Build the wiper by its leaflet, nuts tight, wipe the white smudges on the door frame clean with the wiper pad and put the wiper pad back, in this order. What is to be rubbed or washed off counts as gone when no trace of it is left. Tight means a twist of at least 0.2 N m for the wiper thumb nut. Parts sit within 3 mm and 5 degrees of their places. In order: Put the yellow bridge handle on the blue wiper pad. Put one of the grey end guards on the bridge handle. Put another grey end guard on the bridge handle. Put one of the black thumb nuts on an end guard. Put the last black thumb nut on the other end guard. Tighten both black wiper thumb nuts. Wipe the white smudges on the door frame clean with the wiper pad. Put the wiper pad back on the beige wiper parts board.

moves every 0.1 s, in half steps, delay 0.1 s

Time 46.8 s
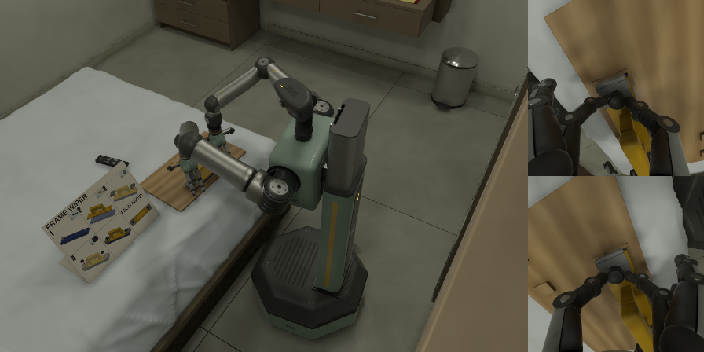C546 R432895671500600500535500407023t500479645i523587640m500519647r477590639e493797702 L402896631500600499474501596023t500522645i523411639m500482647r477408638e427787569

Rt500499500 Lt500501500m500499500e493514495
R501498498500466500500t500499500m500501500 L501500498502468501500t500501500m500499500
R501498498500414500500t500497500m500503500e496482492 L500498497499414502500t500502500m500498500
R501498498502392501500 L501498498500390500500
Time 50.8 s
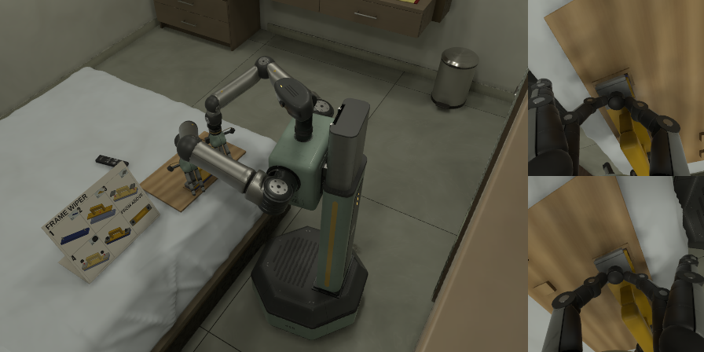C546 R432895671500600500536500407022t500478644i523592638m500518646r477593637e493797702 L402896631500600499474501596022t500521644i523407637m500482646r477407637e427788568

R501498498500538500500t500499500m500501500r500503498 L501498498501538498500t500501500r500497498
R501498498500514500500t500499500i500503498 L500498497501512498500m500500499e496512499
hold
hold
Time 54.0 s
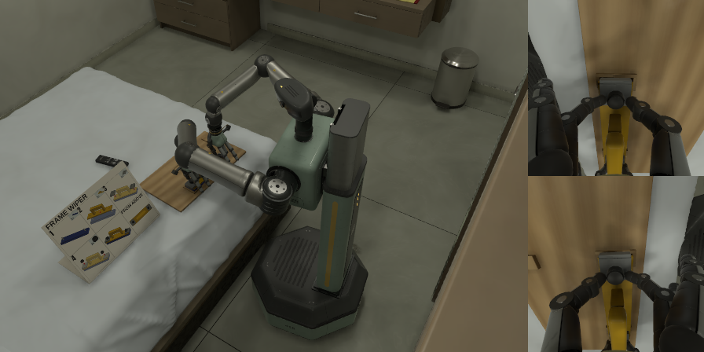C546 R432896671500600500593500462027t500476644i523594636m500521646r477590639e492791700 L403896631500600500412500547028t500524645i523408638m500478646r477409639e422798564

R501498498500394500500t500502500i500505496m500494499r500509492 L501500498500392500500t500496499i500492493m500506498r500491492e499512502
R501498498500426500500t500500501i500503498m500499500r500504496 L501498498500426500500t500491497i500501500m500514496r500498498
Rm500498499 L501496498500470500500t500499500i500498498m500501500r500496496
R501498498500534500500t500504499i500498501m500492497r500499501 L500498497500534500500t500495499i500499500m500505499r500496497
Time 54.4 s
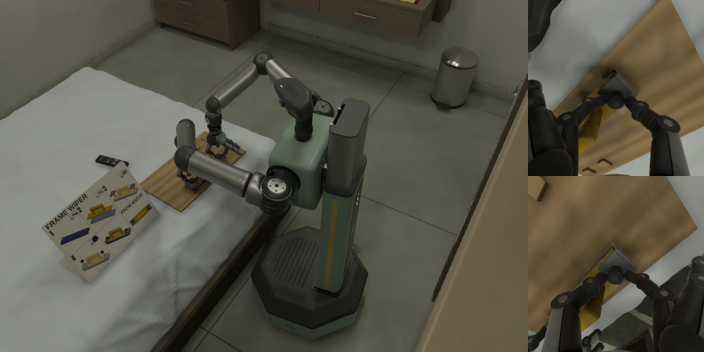C546 R432896671500600500597500525025t500477645i523603629m500520647r477601630e492789699 L403896631500600500401500484021t500521644i523401632m500482646r477403634e422800564

R501498498500586500500t500509497i500495504m500485495r500495504 L500498497500586500500t500491497i500504503m500512495r500499499
R501498498502608501500t500511496i500493506m500483494r500494505e500522507 L501498498500610500500t500490496m500516494r500503502
R501498498502612501500i500494505m500485495r500494505 L501498498500614500500t500491497i500509507m500515495r500507505
R500498500500612500500t500509497i500496503m500487495r500494505 L502496497502614501500i500504503m500513496r500506505
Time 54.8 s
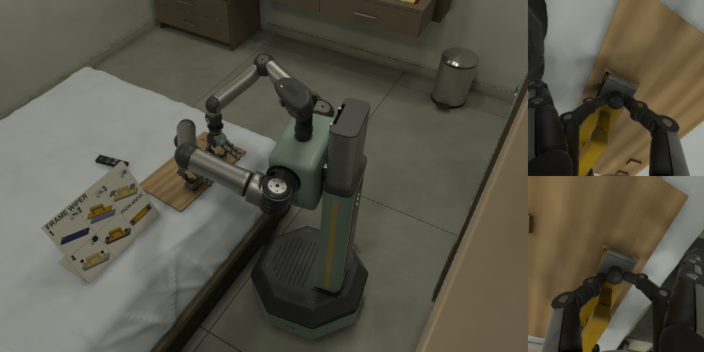C546 R432896671500600500594500465021t500478645i523594636m500517646r477597633e492793701 L403896631500600500410500544021t500520644i523407637m500482645r477404634e423795566

R502496501500614500500t500507498m500491497r500496503e501520506 L502498497502614501500t500494498m500509497r500504503
R503496500500614500500t500502499i500501500m500497499r500500499 L502498497500614500500t500498499i500497498m500503499r500499499
R503498500502606501500t500499500i500502498m500499500r500504497 L501498498500606500500t500500499i500496497m500499500r500496497
R503498500500574500500m500500499 L500498497500574500500t500501500r500496497
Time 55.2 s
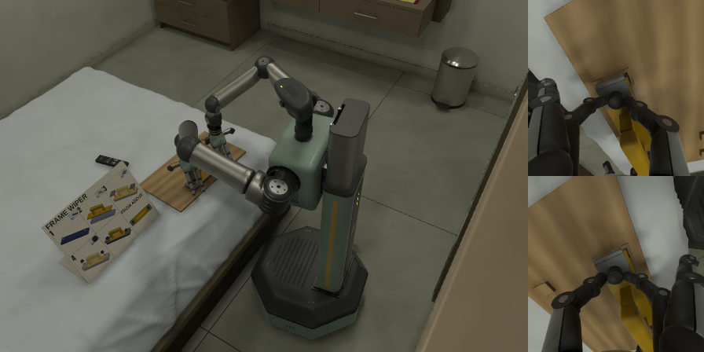C546 R432896671500600500536500407023t500478645i523593638m500519646r477593636e493798703 L403896631500600499474501597022t500521644i523410639m500481646r477408637e426789568

R501498498500530500500t500499500r500503498 Lm500499500e497508500
R501498498500468500500t500498500m500500499 L501498498502468501500t500501500m500499500
R500498497500414500500e494480491 L501498498502414501500
R501498498500390500500 L501498498500390500500
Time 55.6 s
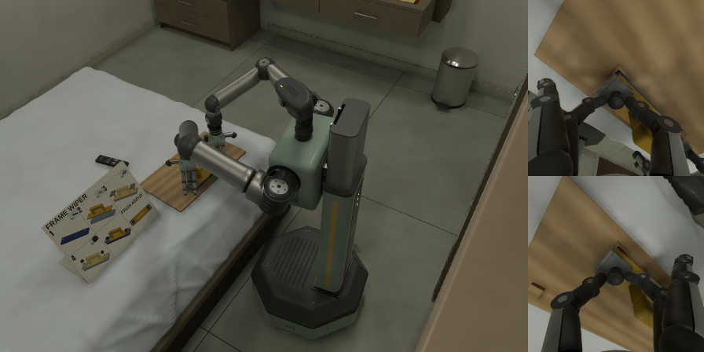C546 R432896671500600500533500406026t500476645i523589640m500520646r477597634e493796702 L403896631500600500477500597025t500522644i523410639m500480646r477404635e424792566

R501496498500388500500 L501498498500386500500i500496497r500499499
R501498498500388500500t500501500 L501498498500386500500e492528497
R500498497500386500500i500513489m500501501r500505495 L501498498500386500500t500500501i500488490m500499501r500493494
R501498498502388501500t500504500m500502501e491474484 L501498498500386500500t500499500m500501500
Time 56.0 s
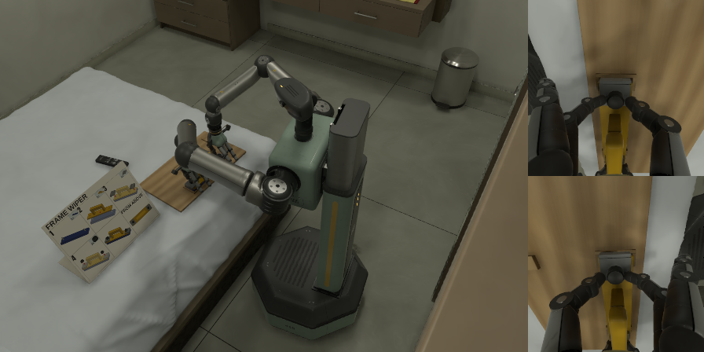C546 R432896671500600499592500462027t500475645i523589640m500520645r477597633e492792701 L402896631500600500412500547026t500523644i523409639m500479646r477404634e422798564

R500498500502394501500t500503499m500497499r500504497 L501500498500392500500t500495499i500491493m500508498r500497498e497520500
R501498498500426500500t500507498i500505496m500489497r500499501 L501500498500426500500t500490497i500498498m500516495r500506505e502500504
R503498500500462500500t500511496i500499500m500481493r500496504 L501498498500462500500t500488496i500503502m500519493r500506505
R503498500500486500500t500511496i500496503r500494505 L501496498500486500500i500507505m500516494r500506505
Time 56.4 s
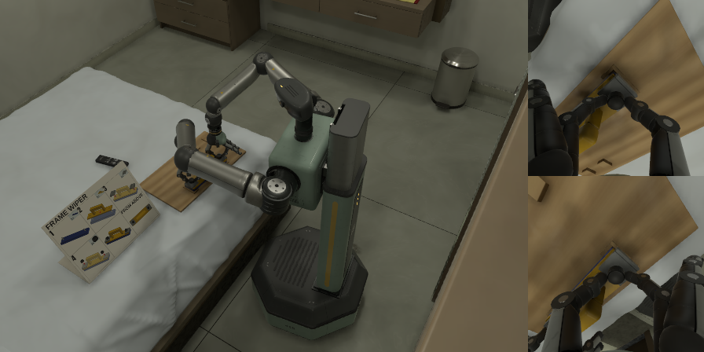C546 R432896671499600500596501527022t500478644i523597634m500518645r477600631e492788699 L403896631500600500402500481021t500520644i523403634m500482646r477403634e422799564

Rt500512496i500495504m500483494r500494505 Lt500490497i500506505r500506505
Ri500497502m500484494r500494505 Lt500492498i500507504m500513496r500507505
Ri500498501r500493505 Lt500493498i500507504m500512496
R501496498500508500500t500511497m500485495r500493505 L501498498500508500500t500494498i500505503m500510497r500504503
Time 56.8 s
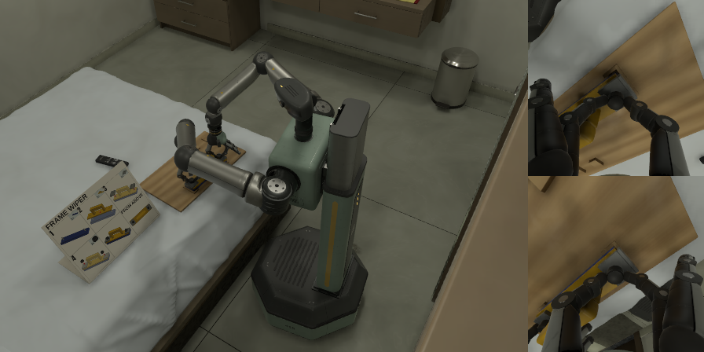C546 R432896671500600500596501529021t500479644i523590639m500517645r477594636e492788699 L403896631500600500402500480021t500520644i523410639m500482646r477409639e422799564

R500496497500546500500i500497502r500493504 L501498498500546500500t500495498i500507504m500509497r500504503
R500496497500588500500i500495503r500493504 L501498498500590500500i500507504m500508498r500503502
R501498498502608501500t500509497m500486495r500494503 L501498498500610500500t500496499i500505503m500507498r500499499e512472514
R501498498502614501500t500507498i500497501m500487496r500494503 L503498500502614501500i500503501
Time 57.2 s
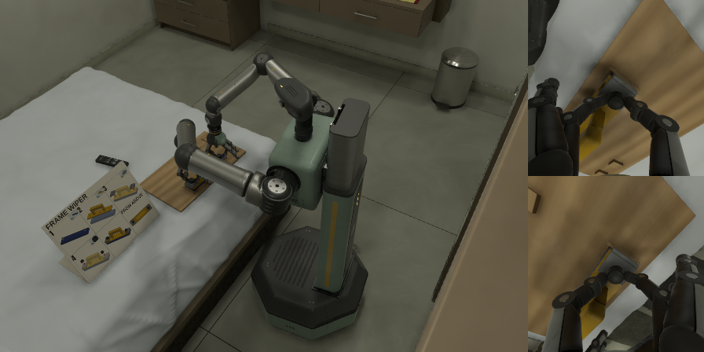C546 R432896671500600500597500474021t500479644i523586642m500518646r477585642e492792700 L402896631500600499406500535022t500520644i523418643m500481646r477414642e423795565

R501498498500612500500t500506498i500498501m500489496r500494503 L503498500502614501500i500501500r500495497
R503498500500612500500t500504499m500492498r500497502e499518504 L504500498500614500500t500497499i500500499m500505498r500496498
R503498500500612500500t500502499i500501500m500497499r500501499 L503498500500614500500t500499500i500499500m500502500r500499499
R503498500500606500500t500500499m500501500r500504498 L502498497501606498500t500500499m500499500r500502501e510482510
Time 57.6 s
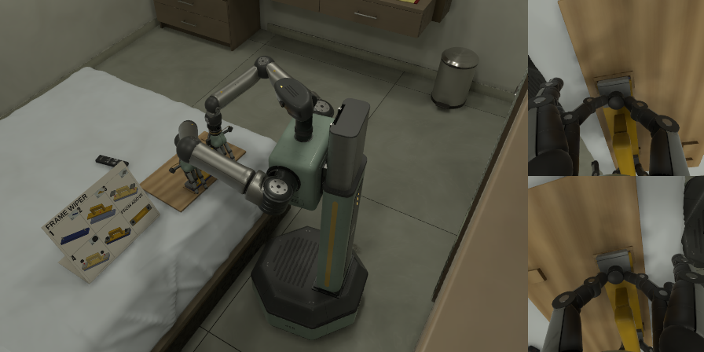C546 R432896671500600500554500416022t500478645i523584643m500518646r477581644e493796702 L402896631499600499455500589022t500521645i523419643m500481646r477412640e426789568

R501498498500574500500t500500499 L502498497501574498500t500501500e499506504
Rt500499500m500501500r500502499 L501498498m500499500
R501498498502468501500t500499500 L501500498500466500500t500501500m500499500
R501498498500414500500t500498500m500501499 L501498498499414502500t500502500i500499499m500498500r500499500
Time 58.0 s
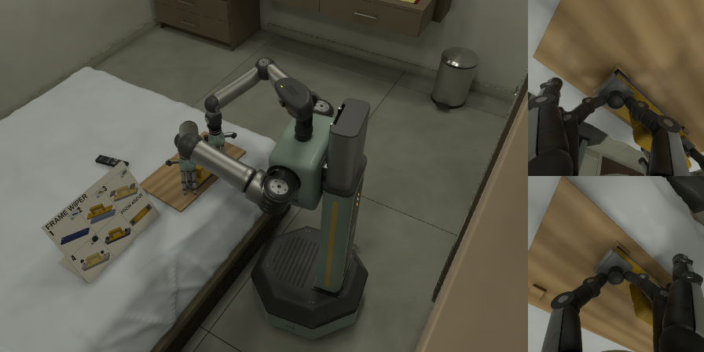C546 R432896671500600500517500401024t500478644i523585642m500520646r477584642e493797703 L403896631500600500493500600025t500522645i523418644m500479647r477414642e426790567

R500498497500392500500 L500498497499390502500
R500498497500388500500m500501500e494476488 L498498499500386500500i500491494r500493495
R502498497500386500500 L500500497500386500500i500486492r500490493
R501496498500388500500t500500501i500517487r500519487 L501498498500386500500t500499500i500481487m500502500r500485489
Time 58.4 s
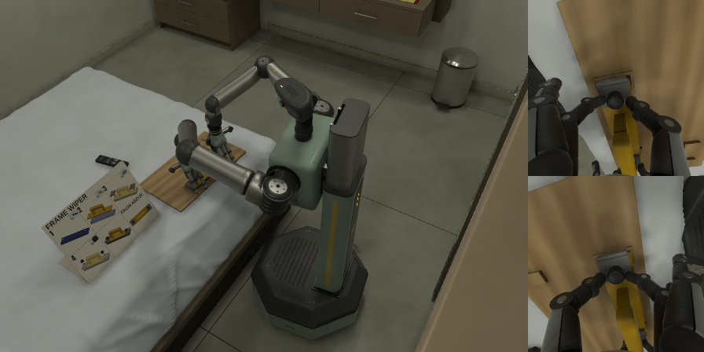C546 R432896671500600500583500444027t500476644i523585642m500521646r477584642e492793701 L403896631500600500423500564029t500524645i523414641m500477647r477410639e423797565

R501498498500388500500t500503501m500498501 L501498498500386500500e494526498
R500498497500392500500t500502500i500514489m500495499r500514490 L501498498500392500500t500495499i500495495m500509498r500495496e499512504
R500498497500426500500t500507498i500501499m500488496r500501499 L501498498499426502500t500490497i500502501m500515495r500502501
Rt500512496i500494505m500481493r500495504 Lt500488496i500506505m500519493r500506505
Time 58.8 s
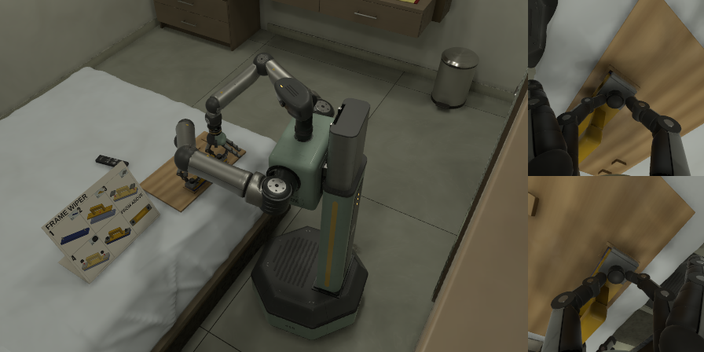C546 R432896671500600500598500519024t500478645i523601631m500519646r477601631e492789699 L403896631500600500401500490024t500522644i523400632m500480646r477399631e422800564

R500498500502534501500t500508497i500494505m500487495r500493506 L501498498500534500500t500490497i500506505m500515494r500506505e505488506
R501496498502584501500t500508498i500494505m500487496r500494505 L501498498501586498500t500490497i500505503r500506505
R503496500500608500500t500507498i500493505m500488496r500494505e501522508 L501498498500610500500t500491498i500504503m500513496r500506505
R502498501499612502500i500493504m500489496r500494504 L501498498502614501500t500492498m500512496r500506504
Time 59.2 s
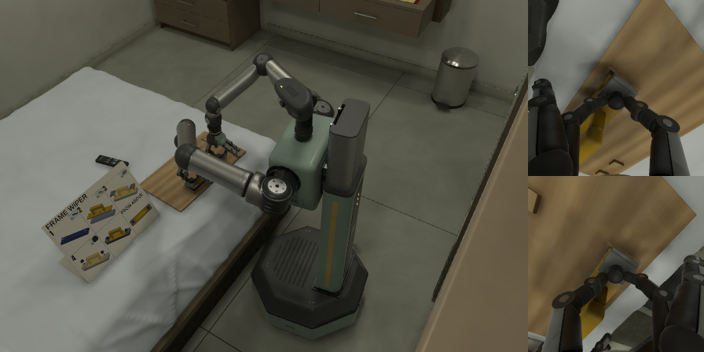C546 R432896671500600500597500475020t500479644i523593637m500517646r477593637e492792700 L402896631500600499406500535021t500520644i523409639m500482646r477407637e423796565

R502498501500614500500t500506498i500494504m500490497 L502498497502614501500i500505503m500511496
R503498500500614500500t500504499m500493498r500499501e498518503 L502498497500614500500t500495498i500503502m500508497r500501501
R504498501500612500500t500501499i500502499m500498499r500502499 L501498498500612500500t500498499i500499500m500503499r500498499
R504498501500606500500t500499500i500503498m500500499r500503498 L503498500500606500500t500501500i500496498m500499500
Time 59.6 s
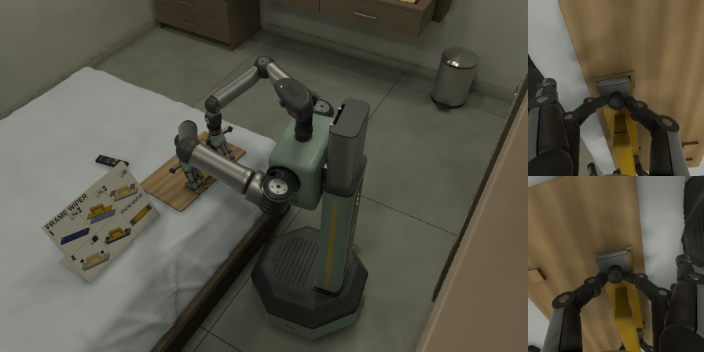C546 R432896671499600500554500416021t500479644i523588640m500517646r477590639e493796702 L402896631500600499455500589021t500520644i523413641m500482646r477410639e426789567

R504498501500574500500 L502498497500574500500r500499499e504498505
Rt500499500m500500499e495492494 L502498497t500501500
R500498497500466500500t500499500m500500499e490472486 L501498498501466498500t500501500m500499500
R500496497500414500500t500498500m500501500 L501498498500414500500t500502500
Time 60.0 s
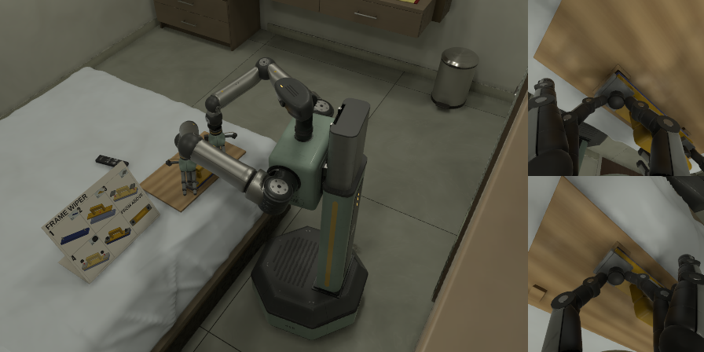C546 R432896671499600499524500403024t500477644i523591638m500520646r477590639e493795702 L403896631500600499486501599025t500522645i523409639m500480646r477412641e426789567

R501498498501392498500 L501500498500390500500m500499500
R501498498501388498500 L500498497500386500500t500501500i500496497m500499500r500496497
R500498497500388500500t500501500 L500498497500386500500i500494495m500499500r500489492
R500498497500386500500i500512491m500500501r500513490 L501498498499386502500t500499500i500489491r500485488
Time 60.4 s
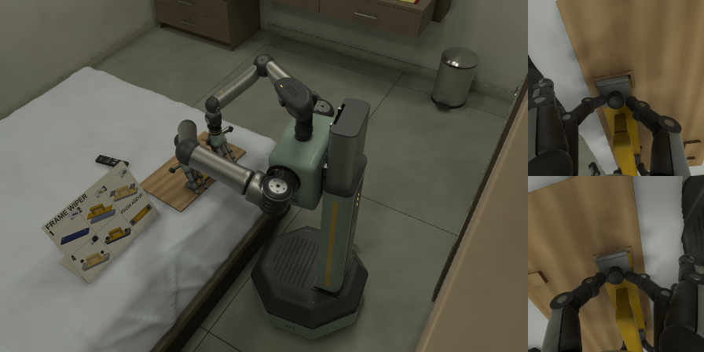C546 R432896671500600500582500443027t500476644i523591638m500520646r477590639e492791700 L403896631500600500423500564027t500524645i523408638m500479646r477413641e422796565

R501498498500388500500t500499500m500501500 L501498498499388502500m500501500e496526499
R501496498500394500500t500503500i500508493m500495499r500510492e498496496 L501498498500394500500t500495499i500496497m500508498r500493494e499514502
R501498498500426500500t500508498i500499500m500487496r500502498 L500498500500426500500t500491497i500505504m500515495r500499499e503504507
Rt500512496i500495504m500481493r500496503 Lt500488496m500519493r500503502
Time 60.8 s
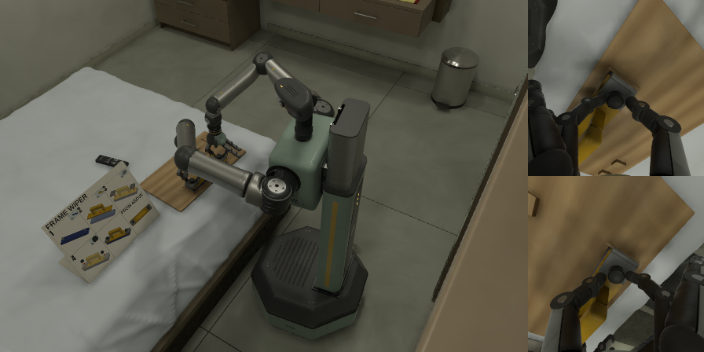C546 R432895671500600500598500519025t500477644i523599632m500520646r477600632e492789699 L403896631500600500401500490024t500522644i523399631m500480646r477402633e422800564

R500498497499534502500t500511496i500495504r500493506 L501498498500534500500i500506505r500505504
R501498498500586503500t500511497i500496503m500484494r500494505 L501498498500586500500t500490497i500506505r500505503
R501498498502608501500t500510497i500497502r500493505 L501498498500608500500i500507505m500516495r500503502
R503498500500612500500i500498501m500485495r500494504 L503498500500614500500t500491497i500505504m500515495
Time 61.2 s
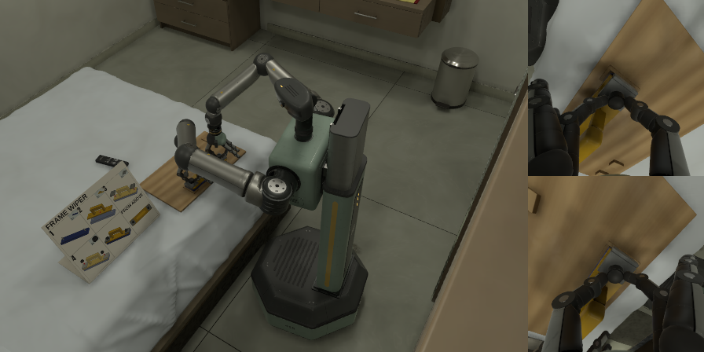C546 R432896671499600500599501484020t500479644i523591639m500517645r477594636e492792701 L402896631500600499403500524020t500520644i523406637m500482645r477410639e423796565

R503498500500612500500t500509497i500499500m500486495e501516506 L501498498503614500500i500503502m500514495
R503498500500614500500t500507498m500490497r500498501 L502498497503614500500t500494498i500502501m500510497r500499499
R503498500500612500500t500502499i500503498m500497499r500501499e501518506 L504498498500612500500t500498499i500500499m500503499r500499499
R504498501500606500500t500500499m500501500r500503499 L504498498500606500500t500501500i500498499m500499500
